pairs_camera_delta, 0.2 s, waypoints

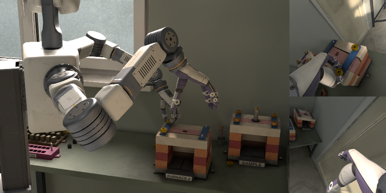R 140 27 1271, -1 95 30, 96 -7 26, 96, tips 15 -12 123, 21 106 124, 4 106 125, -13 107 122, -28 104 102. L 112 107 1973, -1 95 30, -75 -21 63, 20, tips 15 -29 124, 24 -63 125, 6 -64 125, -10 -42 56, -22 -42 51. Base. Camera 896, 0 -95 -30

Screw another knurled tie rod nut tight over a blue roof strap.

R: position x=+1 y=+1 z=-1 thumb thumb_x=+0 thumb_y=+0 thumb_z=+0 | L: position x=+0 y=+0 z=-2 rotation rx=-0.3 ry=+21.1 rz=+6.5 grip=-15 thumb thumb_x=+1 thumb_y=-17 thumb_z=-6 index index_x=-2 index_y=+9 index_z=-3 middle middle_x=+0 middle_y=+7 middle_z=-3 ring ring_x=+0 ring_y=+0 ring_z=+0 little little_x=+0 little_y=+0 little_z=+0 | base forward=+0 left=+0 turn_left=+0.0
